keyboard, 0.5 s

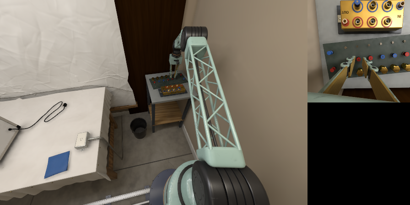R 223 790 1067, 0 100 -2, -100 0 -5, 31. Camera 859, 0 77 64, 100 0 0

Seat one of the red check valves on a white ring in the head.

> a1 f5
